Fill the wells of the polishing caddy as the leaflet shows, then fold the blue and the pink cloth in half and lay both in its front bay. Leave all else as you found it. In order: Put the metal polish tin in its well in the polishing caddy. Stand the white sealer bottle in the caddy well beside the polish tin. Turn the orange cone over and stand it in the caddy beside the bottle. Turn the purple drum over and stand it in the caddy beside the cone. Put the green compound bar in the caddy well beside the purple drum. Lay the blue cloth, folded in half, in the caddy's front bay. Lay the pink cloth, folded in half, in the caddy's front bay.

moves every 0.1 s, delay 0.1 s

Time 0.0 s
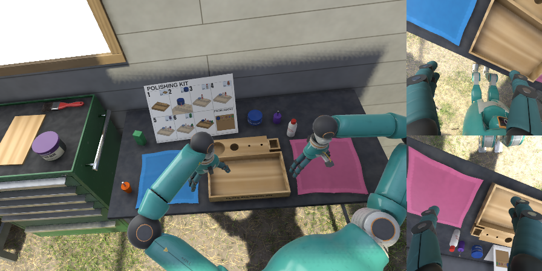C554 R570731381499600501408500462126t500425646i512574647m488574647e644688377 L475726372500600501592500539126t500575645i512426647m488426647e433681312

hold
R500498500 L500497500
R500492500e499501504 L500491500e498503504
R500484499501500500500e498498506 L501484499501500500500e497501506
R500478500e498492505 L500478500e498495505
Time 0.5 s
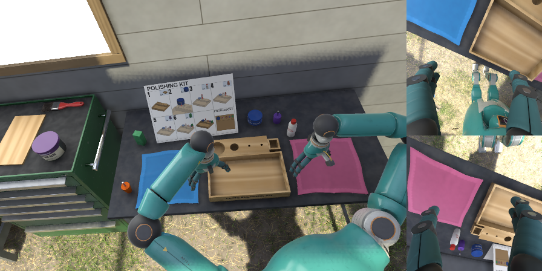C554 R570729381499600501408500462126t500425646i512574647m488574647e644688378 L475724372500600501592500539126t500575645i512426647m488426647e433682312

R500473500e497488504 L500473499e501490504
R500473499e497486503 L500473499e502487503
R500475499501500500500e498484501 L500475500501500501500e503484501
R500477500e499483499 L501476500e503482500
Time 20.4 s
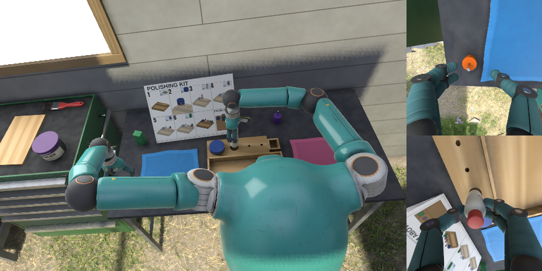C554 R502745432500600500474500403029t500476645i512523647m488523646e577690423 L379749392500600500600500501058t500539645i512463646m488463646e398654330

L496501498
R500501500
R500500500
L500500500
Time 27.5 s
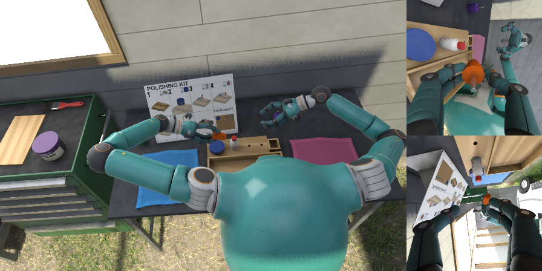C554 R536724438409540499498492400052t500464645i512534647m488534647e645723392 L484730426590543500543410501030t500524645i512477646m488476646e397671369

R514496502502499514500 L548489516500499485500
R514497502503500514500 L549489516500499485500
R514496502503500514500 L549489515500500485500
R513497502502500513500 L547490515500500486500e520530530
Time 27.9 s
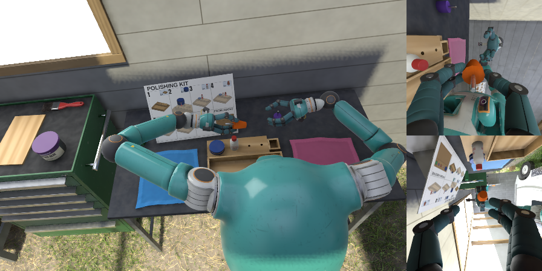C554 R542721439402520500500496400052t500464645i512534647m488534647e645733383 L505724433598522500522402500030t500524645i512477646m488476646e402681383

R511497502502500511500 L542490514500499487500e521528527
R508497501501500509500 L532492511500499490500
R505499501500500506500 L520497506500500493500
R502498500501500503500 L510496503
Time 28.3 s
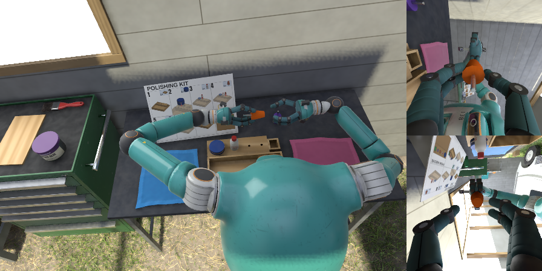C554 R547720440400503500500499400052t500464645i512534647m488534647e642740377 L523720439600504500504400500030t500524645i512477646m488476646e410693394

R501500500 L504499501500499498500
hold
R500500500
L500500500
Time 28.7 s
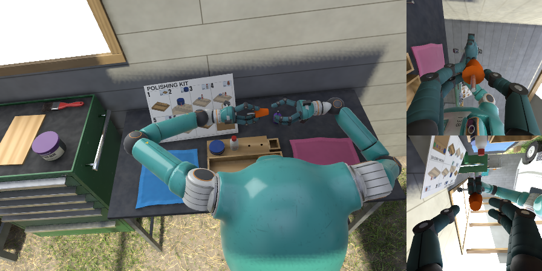C554 R548719440400500500500500400052t500464645i512534647m488534647e641741377 L526719440600499501499400499030t500524645i512477646m488476646e412696396

hold
hold
R492496499500499501500t500502500i500499500m500499500
R485493499500498501500t500505499i500496499m500496499
R482493499500498501500t500505500i500495500m500495500e493498511
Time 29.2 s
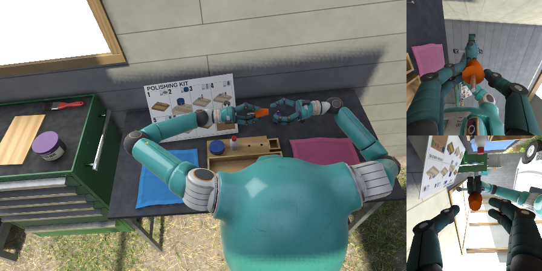C554 R546718439400499499501500400052t500465645i512534647m488534647e641741377 L526719440600500501500400499030t500524645i512477646m488476646e412696396

R482496500t500504500i500495500m500495500e494498510
R484498500t500501501i500500501m500500501
R487499499t500503500i500498500m500498500
R492499499t500502500i500498500m500498500
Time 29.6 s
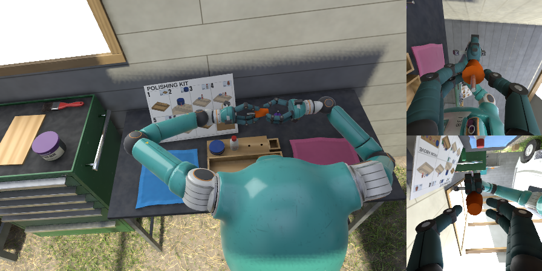C554 R539717439400499498502500400043t500469645i512529647m488529647e638741381 L526719440600500501500400499030t500524645i512477646m488476646e412696396

R497500500t500503499i500497499m500497499
Rt500501500i500498500m500498500
Rt500503500i500498500m500498500
Ri500497500m500498500
Rt500504500i500495500m500496500
Rt500504500m500496500
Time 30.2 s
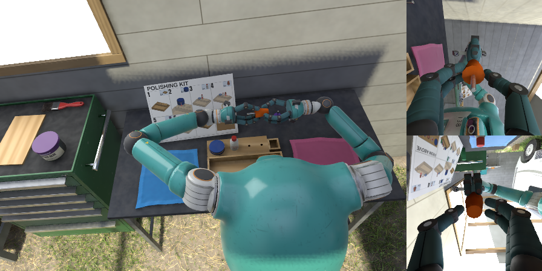C554 R537716439400499498502500400037t500473645i512527646m488527646e637742382 L526719440600500501500400499030t500524645i512477646m488476646e412696396

Rt500504500i500495500m500496500
Rt500504500i500495500m500496500
Rt500504500i500495500m500496500
Rt500499500i500495500m500496500
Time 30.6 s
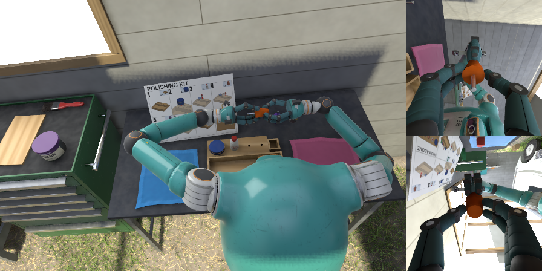C554 R537716439400499498502500400028t500477645i512522646m488523646e637741382 L526719440600500501500400499030t500524645i512477646m488476646e412696396

Ri500501500m500496500
Ri500501500m500496500
Rm500496500
Rm500495500
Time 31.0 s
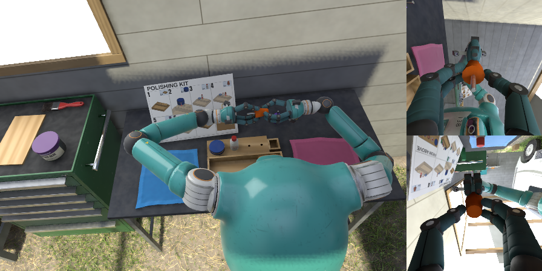C554 R537716439400499498502500400026t500476645i512520647m488518646e637741382 L526719440600500501500400499030t500524645i512477646m488476646e412696396

Rt500502499i500497499m500499499
Rt500506499i500495499m500497499
Rt500505499i500496499m500498499 Lt500490497i500506499m500508498
Rm500497499
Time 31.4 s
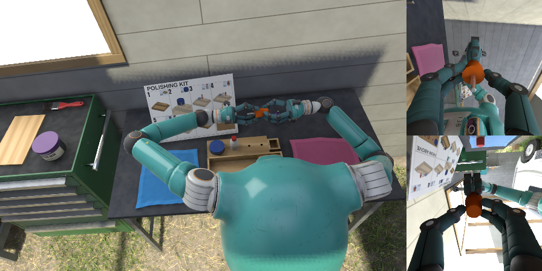C554 R537716439400499498502500400024t500477645i512519646m488517646e637741382 L526719440600500501500400499030t500524645i512477646m488476646e412696396

Rt500504499i500496499m500496499
Rt500505498i500495498m500495498
hold
Rt500506498 Lt500493498i500505499m500506498
Ri500495499 Lt500498499i500502499m500502499
Lt500501500i500499500m500499500
Lt500502500i500498500m500498500
Lt500503500i500496500m500497500
Lt500504500i500495500m500496500
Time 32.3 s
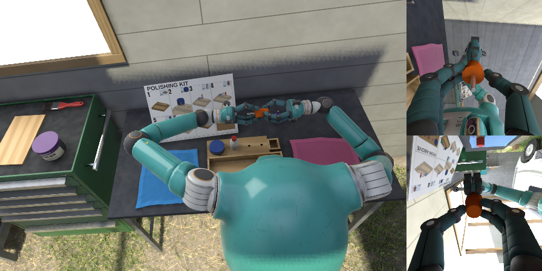C554 R537716439400499498502500400023t500478645i512518646m488516646e637741382 L526719440600500501500400499033t500525645i512476647m488475647e412696396

Lt500507500i500493500m500494500
Li500495500
hold
hold
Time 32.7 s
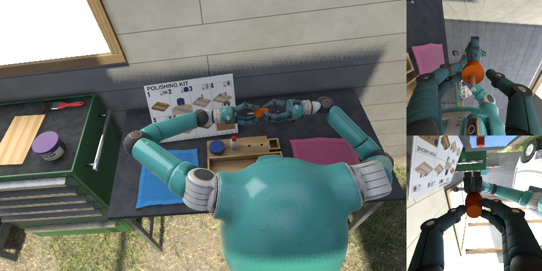C554 R537716439400499498502500400023t500478645i512518646m488516646e637741382 L526719440600499501499400499043t500530646i512470647m488471647e412696396

L499500500t500504500i500496500m500496500
R503500500 L496500500t500505500i500495500m500495500
R507500500 L491500500
R513500500 L483500500
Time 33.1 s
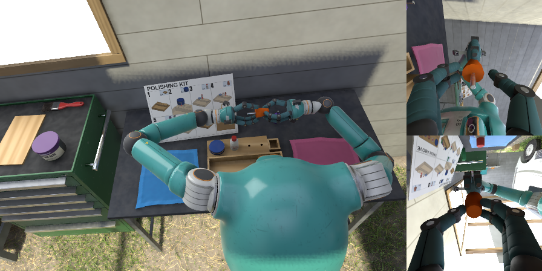C554 R538716439400499498502500400023t500478645i512518646m488516646e637741382 L525719440600499501499400499052t500535645i512466647m488466647e412695395

R516500500 L477500500500500501500
R509502500500499496500 L479501500500501504500
R500504499500499491500 L483502499500501508500
R494506498500500487500e512478512 L482502499500500512500
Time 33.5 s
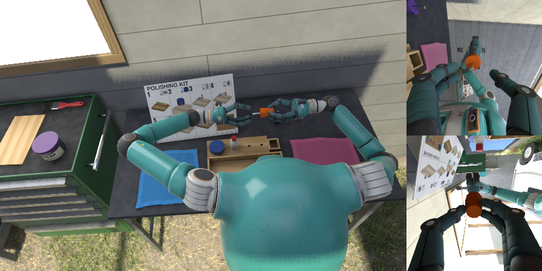C554 R543717439400503497503500400023t500478645i512518646m488516646e639740380 L516719440600504500504400499056t500537645i512464647m488464647e408692391

R491508497500500484500 L478503499500500516500
R491508497500500482500 L475503499500500518500e495463490
R491508498500500481500 L474504499500500518500
R490508497500500481500 L474503499500500518500
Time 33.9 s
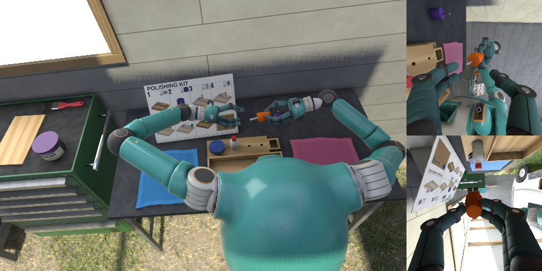C554 R540721438403524497503499400023t500478645i512518646m488516646e644730386 L508721439597523501523403500056t500537645i512464647m488464647e405679387

R490509497500500481500 L474504498500501518500
R490508497501500481500 L475503498500501519500
R490508498501500480500 L475503499500500519500
R490508498500500481500 L475503499500500518500
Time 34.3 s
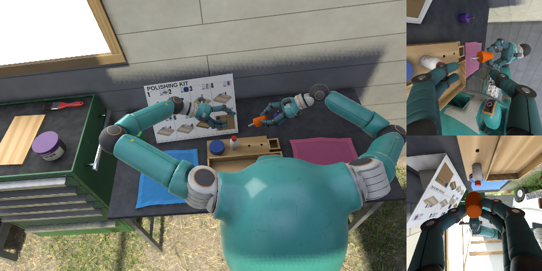C554 R535725437413550497502499400023t500478645i512518646m488516646e644718395 L496723438588548500548412500056t500537645i512464647m488464647e404668382

R489508497500500481500 L474504499500500518500
R489509497500500481500 L474504499500500518500
R489508497500500481500 L475504498500501519500e503484496
R489509497500501481500 L475504498500501519500
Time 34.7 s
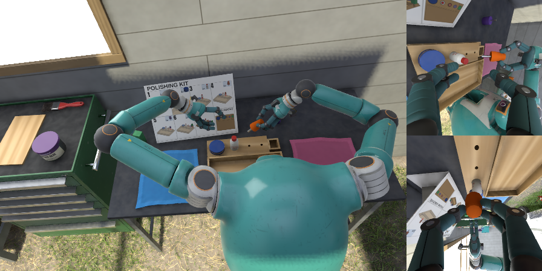C554 R531730436434575498502499400023t500478645i512518646m488516646e637709406 L483725438569572500572431500056t500537645i512464647m488464647e404661378

R488509497501500481500 L475503499500500518500
R488509497501500481500 L475504499500500518500
R488509498500500481500 L475505499500500518500
R489509497500500481500 L476504499500500518500
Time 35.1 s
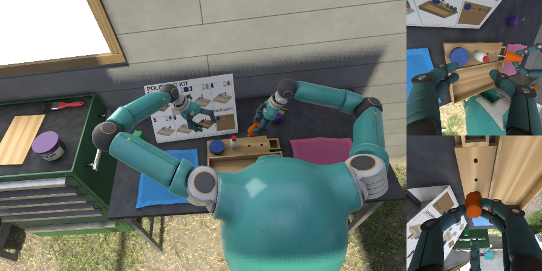C554 R526734434457590499501500400023t500478645i512518646m488516646e624701416 L472727437548588500588452500056t500537645i512464647m488464647e405656377

R489509497501500481500e461480516 L476504498500501519500
R488509497501500481500 L475504498500501519500
R489510497500500482500 L475505499500500518500e504492504
R490510498500500484500 L477504499500500517500e505492503
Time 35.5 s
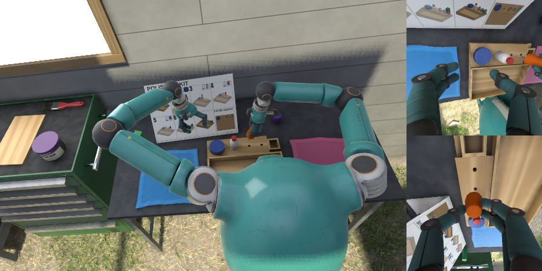C554 R522739433485599500501500400023t500478645i512518646m488516646e607693422 L461729436522598500598478500056t500537645i512464647m488464647e406654377

R492511498500500487500 L479503499500500516500e504494505
R496514498500500493500 L484503499500500512500e503497503
R499517499 L490503500500500508500e502498502
R500511500 L496501500e501498502
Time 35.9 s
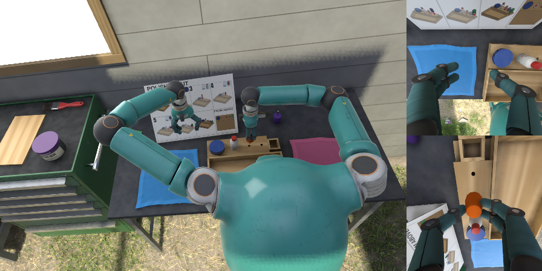C554 R520745432500600500501500400023t500478645i512518646m488516646e594691424 L452731436502600500600498500056t500537645i512464647m488464647e408651379

R500505500 L499500500500500502500
hold
L500500500
hold
R500500500
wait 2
R499501500
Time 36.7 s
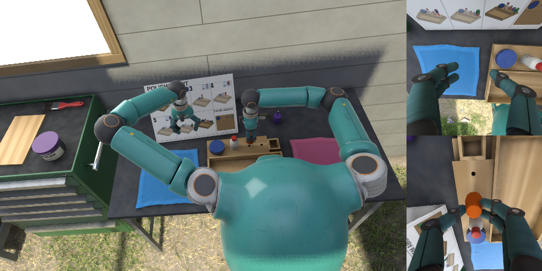C554 R520747432500600500501500400023t500478645i512518646m488516646e594693424 L451731436499600500600501500056t500537645i512464647m488464647e408651379

R498503500501500499500
R497504499
R498504499
R499505500
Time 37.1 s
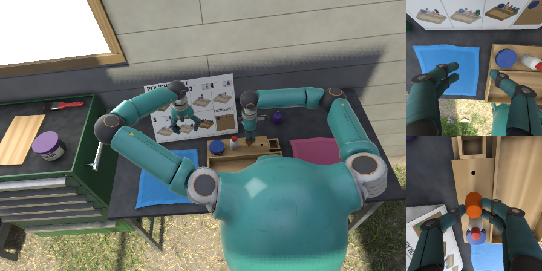C554 R519748432500600501501501400023t500478645i512518646m488516646e593693424 L451731436499600500600501500056t500537645i512464647m488464647e408651379

R500506500
R500506500
R500506500t500506499i500494498m500497500
R500505500
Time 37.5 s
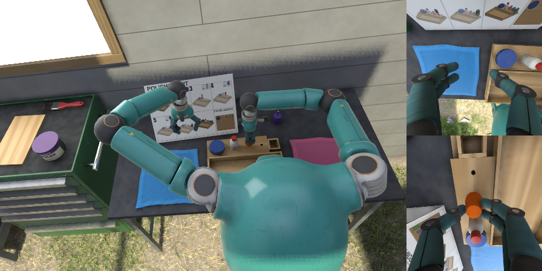C554 R519750432501600501501501400023t500478645i512518646m488516646e593694424 L451731436499600500600501500056t500537645i512464647m488464647e408651379

R500505500
R500505500
R500505500
R500505500
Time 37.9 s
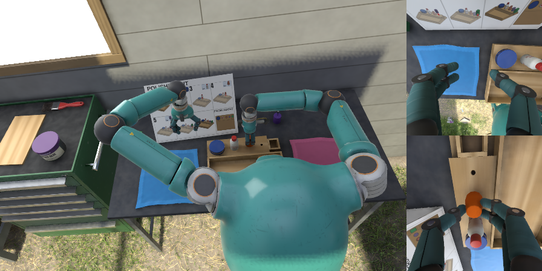C554 R519753432501600501501501400023t500478645i512518646m488517647e593696423 L451731436499600500600501500056t500537645i512464647m488464647e408651379

R500506500
R500506500
R500505500
R500504500
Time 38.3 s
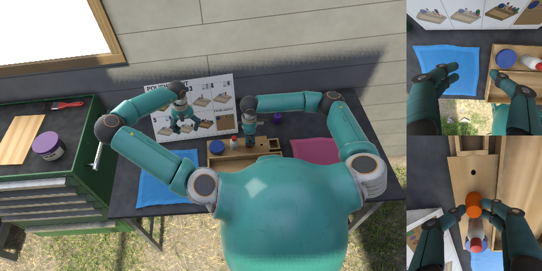C554 R519755432500600501501501400023t500478645i512518646m488517647e593697423 L451731436499600500600501500056t500537645i512464647m488464647e408651379

hold
Rm500495498
Rt500507498i500493498
Rt500508497m500494498
Rt500504499i500496499m500497499 L505500503500501500500
Rt500499500i500501500m500501500 L515502508501503499500
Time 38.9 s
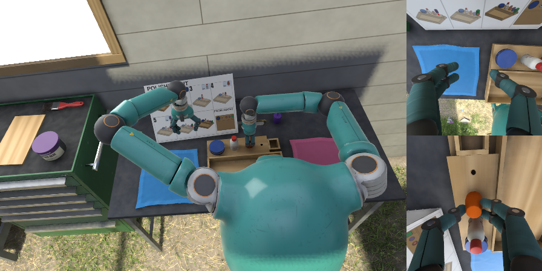C554 R518756432500600501501501400022t500478645i512518646m488516646e593698423 L451731436499600500600501500056t500537645i512464647m488464647e408651379

Rt500498500i500502500m500502500 L527504515501506499500
Rt500497500i500503500m500503500 L538505521501508498500
Rt500496500i500504500m500504500 L544505524502509498500e530496534
Rt500494500i500507500m500510500 L546505525503509498500e533498534
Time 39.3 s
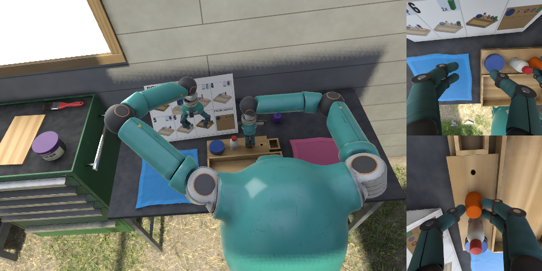C554 R519756432501600501501501400027t500475645i512520646m488518646e593698423 L464732443502600501600498490056t500537645i512464647m488464647e414651388

R500498500t500492500i500509500m500511500 L547506525503510498500
R500496499t500495500i500508500m500510500 L547507525502510498500
R500488500 L547506525502510498500
R500479500 L548506524503510498500
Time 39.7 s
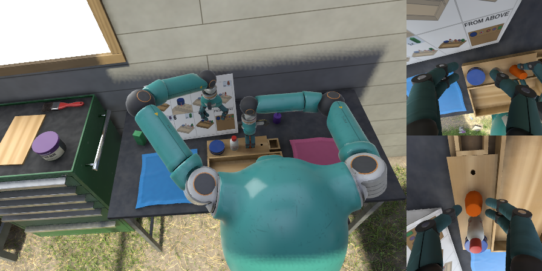C554 R519755432501600501501501400044t500468645i512529646m488529647e593697423 L485735455504600504597497476056t500537645i512464647m488464647e429651403

R509475501 L550506521503510498500e538507523
R526476501i500501500 L550506518503510498500e540507521
R542480501 L551506516503510499500
R550487502499500500500 L552507514504511499500
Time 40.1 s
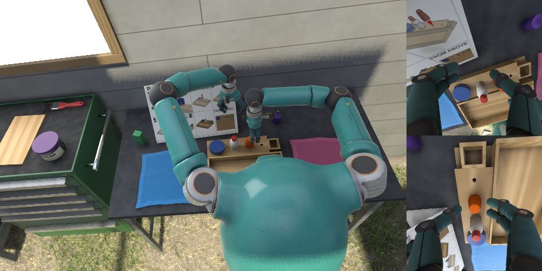C554 R526745432500600501501501400046t500468645i512531646m488531647e598692424 L506738464507600507592496461056t500537645i512464647m488464647e445655414

R553491502 L552506512504511498500
R553492502 L552507509504511498500
R553492502 L553507507504511498500
R553492502 L553507506504511499500
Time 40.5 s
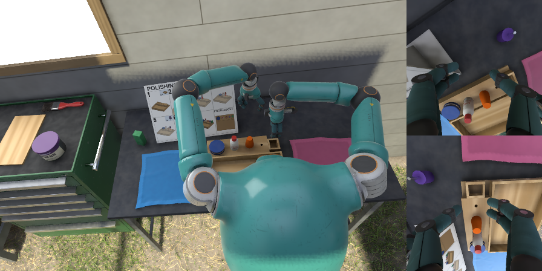C554 R548740434500600501501501400046t500468645i512531646m488531647e619690419 L529741469510599510584497446056t500537645i512464647m488464647e463661420

R553492501 L553507505504511499500e545512503
R553492501e542487473 L553506504504511499500e546513500
R553491502499500499500 L546508504503509499500e541516498
R553491502 L534513503503507499500e532517497
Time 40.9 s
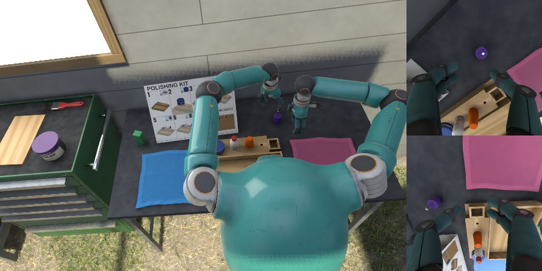C554 R572737434500600501501501400046t500468645i512531646m488531647e639686409 L552743471513598513574499433056t500537645i512464647m488464647e482667422

R553493502 L520518502502504499500
R553492502 L508518501
R552492502 L501515500
R549492502 L500508500
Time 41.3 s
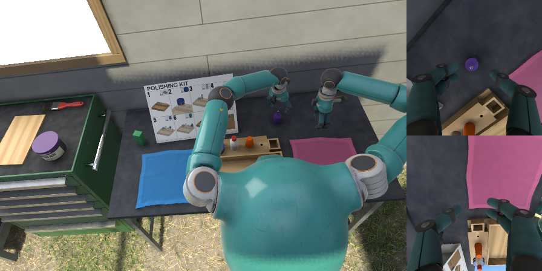C554 R595733435501600500501500400046t500468645i512531646m488531647e654680394 L559751472515598515571500430056t500537645i512464647m488464647e492674421

R541494501
R529496501 L499501500
R516497501
R507499501
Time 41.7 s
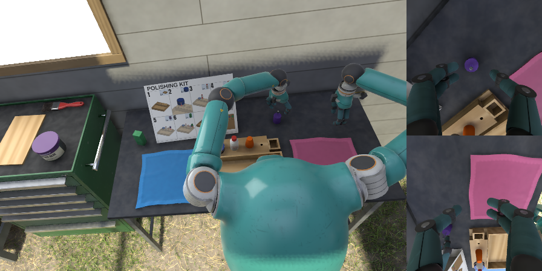C554 R609731436501600500501500400046t500468645i512531646m488531647e661676382 L559752472515598515571500430056t500537645i512464647m488464647e492675421

hold
R501500500
hold
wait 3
L500510503t500499500i500501500m500501500
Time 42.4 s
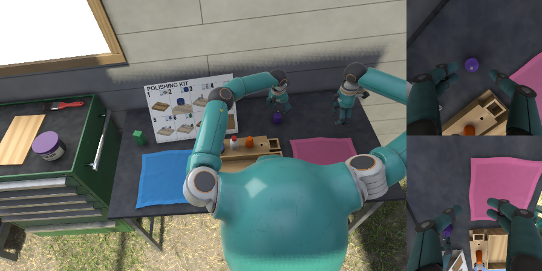C554 R611731436501600500501500400046t500468645i512531646m488531647e662676381 L559752472515598515571500430056t500537645i512464647m488464647e492675421

L500522506t500495500i500503500m500503500
L500530505t500497500
L500531502m500502500
L500526500t500494499i500505499m500505499
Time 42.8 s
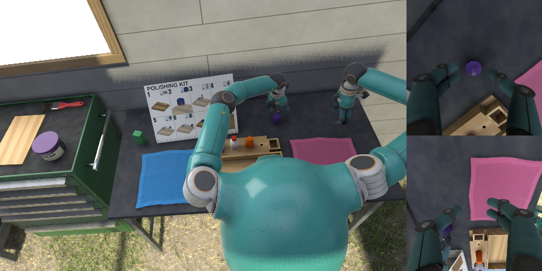C554 R611731436501600500501500400046t500468645i512531646m488531647e662676381 L559759474515598515571500430052t500535646i512466647m488466647e494681421

L500519499t500499500i500501500m500501500
L500509501t500496500i500503500m500503500
Lt500499500
Lt500497500i500502500m500502500
